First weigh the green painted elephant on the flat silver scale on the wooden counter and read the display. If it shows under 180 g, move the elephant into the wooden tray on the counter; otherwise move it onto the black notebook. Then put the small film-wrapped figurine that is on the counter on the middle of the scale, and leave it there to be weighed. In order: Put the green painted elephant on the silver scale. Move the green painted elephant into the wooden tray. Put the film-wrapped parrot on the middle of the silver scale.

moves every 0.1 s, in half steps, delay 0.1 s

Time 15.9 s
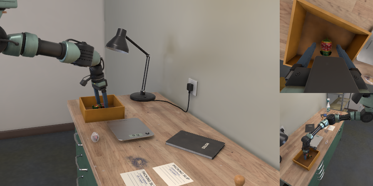C516 R455612576514598510559500419072e448534495

R501422460499488501500e538456456
R501432443497480503500
R500454434496470504500
R499474429496464504500
R500484428496464504500e527488430
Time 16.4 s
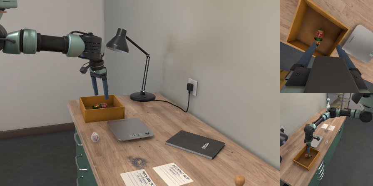C516 R455595562510599511573500432072e457525482

R502492426496464504500e521488435
R502498426494464503500
R501502425494464503500
R501502425494464503500
R502500424494464503500
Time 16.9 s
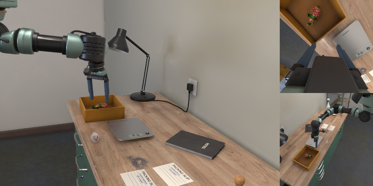C516 R456594543505599510591500458072e463523463

R503500425494464503500e503490436
R502502426494464503480e500488439
R502502426494464500500e497488439
R502506424494464500500e493492438
R502510426494466500500e490496440
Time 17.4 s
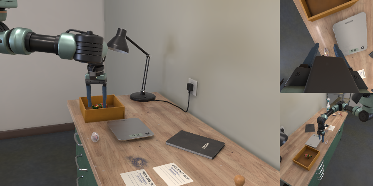C516 R456594520501600506600500495052e463521444

R503520428494466500500e489496445
R503532431494464500500
R501542443494468500500
R501552460496478498500
R502550476497486500500
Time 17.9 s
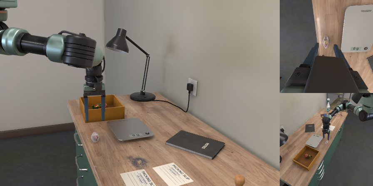C516 R457603502500600501596500526052e460522429

R500536492
R500520497
hold
hold
hold
R500508500500500500496
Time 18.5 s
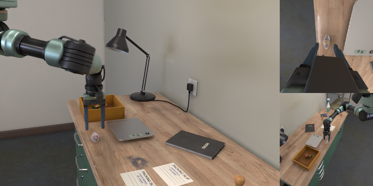C516 R457610500500600500595500530052e459526428

R500518500
R500530500500500500497
R500538500
R500538500
R500532500
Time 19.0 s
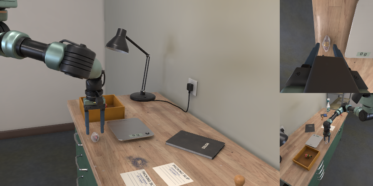C516 R457616500500600500595500530047e459529428

R500522500
R500512500
hold
R500502500
R500500500500502500496
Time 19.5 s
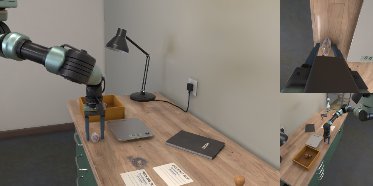C516 R457621500500600500595500530047e459532429

hold
R500500500500500500496
hold
R500500500500500500496
hold
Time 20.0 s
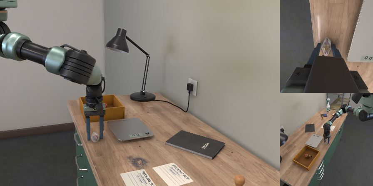C516 R457621500500600500595500530039e459532429

R500500500500500500496
hold
R500500500500500500496
hold
R500498500500500500496
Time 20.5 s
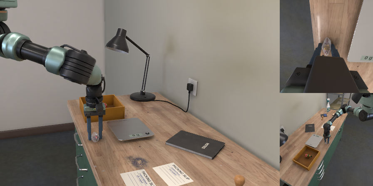C516 R457621500500600500595500530031e459532429

R500492500500500500505
R500482500e504482499
R500466500
R500452500
R501456499
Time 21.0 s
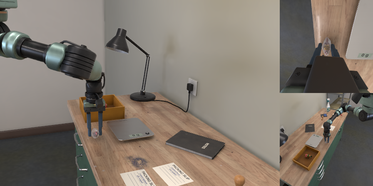C516 R457617500500600500595500530031e459529429

R500470500
R500486500
R500496500
hold
hold
R504494504
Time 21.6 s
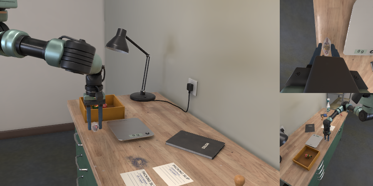C516 R457610500500600500595500530031e459525428

R512486510
R528482523
R546482537
R560488548
R571494557
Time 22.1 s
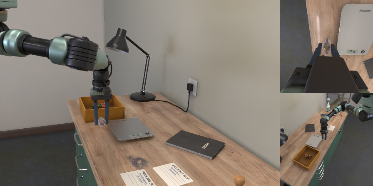C516 R465606506499600500595501530031e461524432

R573498560
R571502557e508502567
R562510551e504504562
R557518545e500512558
R543528534
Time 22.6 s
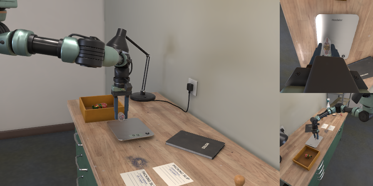C516 R483607522499600499595501530031e463525450

R529534525
R517534515
R507530504
R501522501
R500512500
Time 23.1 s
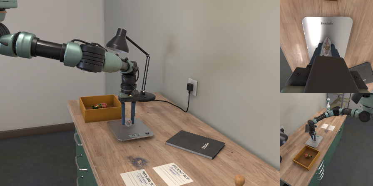C516 R489615526500600500595500530031e462531459

R499506499
hold
hold
hold
R500500500500500500528
hold
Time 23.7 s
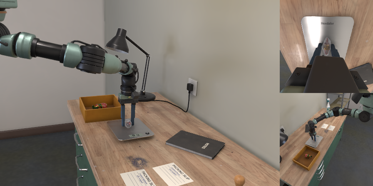C516 R489617526500600500595500530031e462532459

hold
hold
R500496500
R500486500
R500470500
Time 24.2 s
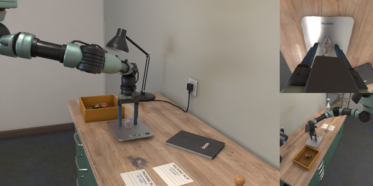C516 R489617526500600500595500530059e462532459

R500452500
R501436501e506458489
R500426500
R501426499
R500432500
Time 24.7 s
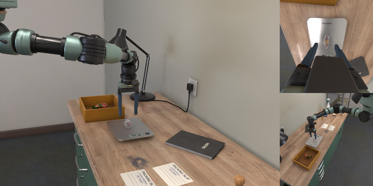C516 R489602526500600500595500530059e464524457

R500446500
R500464500
R500482500
R500494500
hold
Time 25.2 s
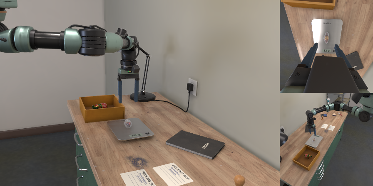C516 R489589526500600500595500530059e464518456

hold
hold
hold
hold
hold
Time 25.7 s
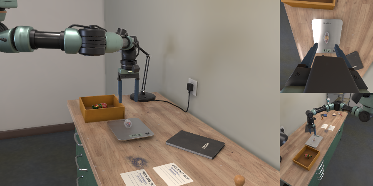C516 R489589526500600500595500530059e464518456

hold
hold
hold
hold
hold
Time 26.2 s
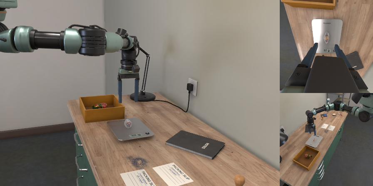C516 R489589526500600500595500530059e464518456

done
